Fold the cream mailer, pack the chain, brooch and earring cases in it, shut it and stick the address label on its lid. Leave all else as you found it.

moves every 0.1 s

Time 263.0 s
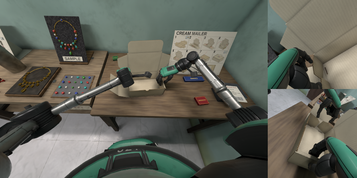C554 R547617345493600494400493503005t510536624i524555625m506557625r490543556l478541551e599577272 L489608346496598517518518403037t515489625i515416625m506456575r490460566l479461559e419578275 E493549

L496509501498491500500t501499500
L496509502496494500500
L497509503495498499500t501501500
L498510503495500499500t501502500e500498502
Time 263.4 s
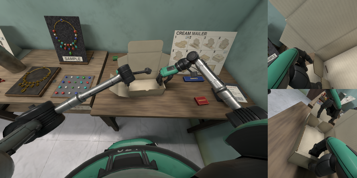C554 R547617345493600494400493503005t510536624i524555625m506557625r490543556l478541551e599577272 L488609346498599510524510403037t515489624i515416625m506456575r490460566l479461559e421579276 E493549

L498510502494500499500
L498510502495500499500t501502500
L499509501497500500500
Lt500502501
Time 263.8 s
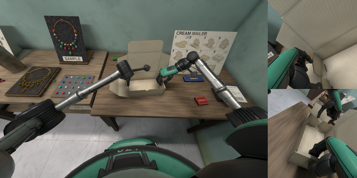C554 R547617345493600494400493503005t510536624i524555625m506557625r490543556l478541551e599577272 L488610347499600503524503403039t516490624i515416625m506456575r490460566l479461559e422578277 E493549

L499508500i500499501
Lt500502501
hold
Lt499502500
Lt499498500i500502500m500500499
L499509499500500500500t500490499i501510499m500500498r500499498l500500499
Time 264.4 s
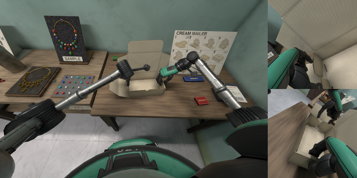C554 R547617345493600494400493503005t510536624i524555625m506557625r490543556l478541551e599577272 L487610347499600503524503403039t515490625i515415626m506456574r490460566l479461559e422578277 E493549

L500509498498500500500t501479497i502521497m500500497r500500497l501500497
L499510499496501500500t502470494i503527494m500500497r500500497
L499510501496502500500t502480497i501512498m500500497r500500497l501499497
L500505503497502499500t499511502i498485503m500500502r500500502l500500502
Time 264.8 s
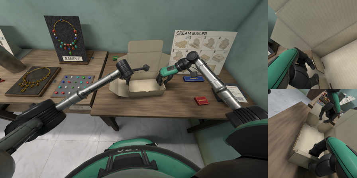C554 R547617345493600494400493503005t510536624i524555625m506557625r490543556l478541551e599577272 L487612346500600498523498403005t516468621i518440622m506456571r490460563l479461556e422578277 E493549

Lt498524504i497476504m500501503r500500502l500500502
Lt498525503m500500503l500501502
Lt500518500i500492500r500500502l500500502
Ri499500500m500494497 Lt500513500i500496500m500500501
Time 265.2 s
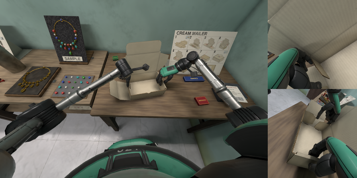C554 R547617345493600494400493503005t509536624i524554624m506557625r490543556l478541551e599577271 L488613346501600496522496402036t514489625i515419625m506456574r490460565l479461559e422578277 E493549

L500500500t500510499
hold
R501499499 L500500500
R501499498 L500499500499500500500t501507500i501496500
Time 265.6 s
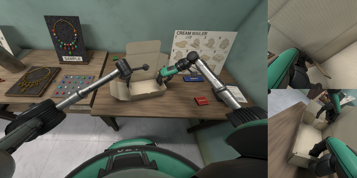C554 R547617344493600494400493503005t509536624i523554624m507557625r490543556l478541551e599577271 L488613346501600496522496402039t514491624i515418626m506457574r490460566l479461560e422578276 E493549

Ri500499499
hold
Lt501505500i500496499
hold
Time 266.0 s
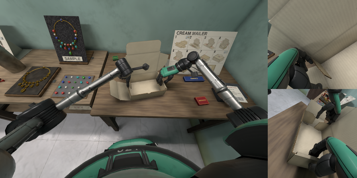C554 R547617344493600494400493503005t509536624i523554624m507557625r490543556l478541551e599577271 L488612346501600495522495403039t515491624i515418626m506457574r490460566l479461560e423578277 E493549

hold
Lt500505500
R500500499 Lt500504500
R500499498
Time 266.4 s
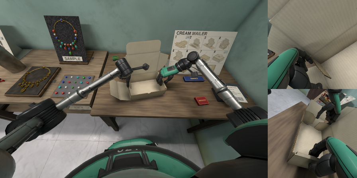C554 R547617344493600494400493503005t509536624i523554624m507557625r490543556l478541551e599577271 L488612346501600495522495403038t515491624i515417625m506457574r490460566l479461560e423578277 E493549

Rt502508498i500500501 Li499496500
hold
R500500500 Lt500504500
Ri500498499
